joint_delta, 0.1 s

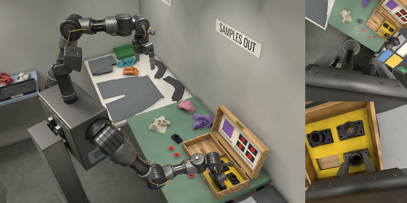R joints 21 6 25 78 16 -85 -23, 548 -484 49, 24 -8 -97, -32 -95 0, 39. L joints 160 -14 -137 75 -26 81 -161, 457 -39 680, 0 0 -100, 0 -100 0, 110. Torso joints 926. Base. Camera -250 -1035 1376, 47 64 -61, 76 -64 -9

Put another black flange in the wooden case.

R499499499500500501501486 L501501501502500499500500
